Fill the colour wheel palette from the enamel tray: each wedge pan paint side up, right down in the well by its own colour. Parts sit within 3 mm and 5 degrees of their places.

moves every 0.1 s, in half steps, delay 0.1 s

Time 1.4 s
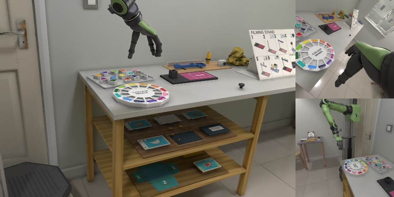C523 R504564509500600500578500562096t515488623i521606624m504606625r487607622e461457458

hold
Rm500498500
Ri498500500m500481499r500489501
Ri496500500m500456485r500458494
Ri495500500m502445462r502437467
Rm502458456r503449447
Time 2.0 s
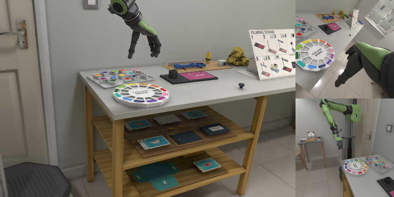C523 R504564509500600500578500562080t515488623i517606624m504562610r488563614e461457458

Ri498500500m502482469r502477457
Rr501496479
Rm500499494r500499493
Rt500501500i500499500m500500495r500500495
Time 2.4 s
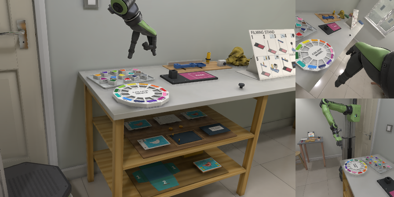C523 R504564509500600500578500562071t515488623i516605624m506543577r490539569e461457458

R497508489500506500500t500509501i500491501
R491522470503516500500t500513501i500488501
R483536447503524500500t500515501i500485501
R478544430503532500500t500513500i500486500
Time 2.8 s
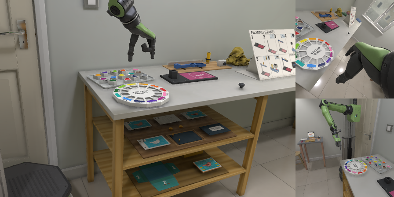C523 R502570501500600501586499551049t515502624i516590625m506544574r490540566e458462452

R474548423503538500500t500513500i500487500
R472548424504538499500t500508500i500493500
R471548426503538500500t500507500i500495500m500500499r500500499
R471548426503538500500t500503500i500496500m501500500
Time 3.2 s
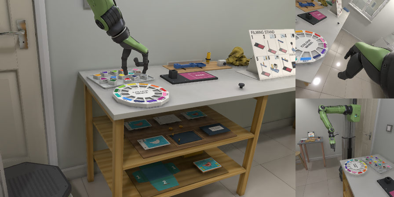C523 R497579487501600504596498529034t515512624i516580625m506544574r490540566e446474440

R471548428503538500500t500503500
R471546431501538499500t500499500i499500500
R471546431500538500500t500505500i500495500m500500499
R469546433500538500500t500502500i500499500m499500500
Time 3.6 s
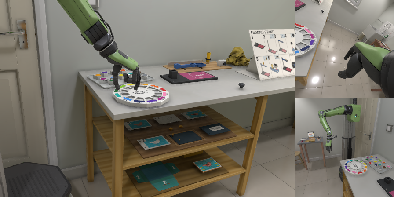C523 R490590470502600505600498497028t515516624i515576625m507544574r490540566e432487432

R469548435500538500500t500505500i500495500m499500499
R472548438500538500500t499500500i500502500m500500501
R471550440499538501500
R471550443499538501500t500499500
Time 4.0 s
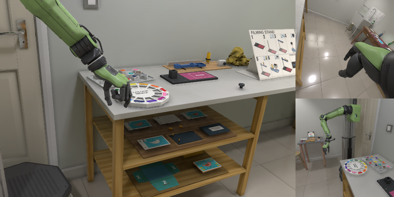C523 R485600459503600505596498473027t515517624i515576625m506544574r490540566e420499430

R473544451499534501500
R480532464499526501500
R488522476499516501500
R493512487499508501500
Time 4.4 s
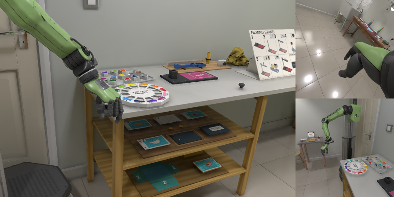C523 R480607450503600503589498455028t515517624i515577625m507544575r490540566e413507431

R497504494
R500500500500502500500
hold
hold
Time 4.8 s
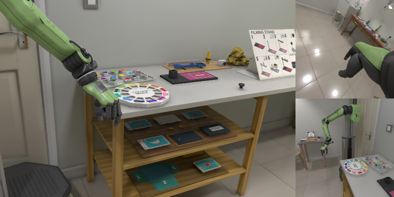C523 R480608449504600503588498453028t515517624i515577625m507544575r490540566e412507431

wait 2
B500500503
B500500509
B500500519
B500500530
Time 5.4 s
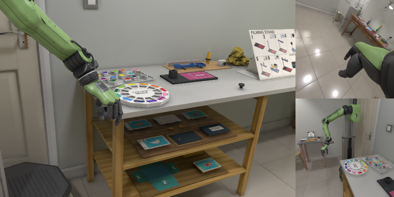C523 R482608453503600503590498455028t515517624i515577625m507544575r490540566e414507433

B500500539
R501500504 B500500547
B500500555
B500500562
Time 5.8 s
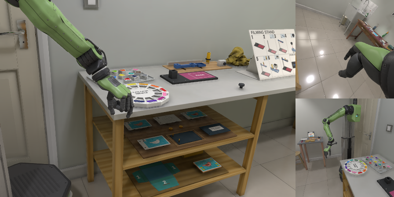C523 R491608471503600504595498468028t515517624i515577625m507544575r490540566e426508443

B500500568
R501500501500498500500 B500500573
B500500578
B500500581
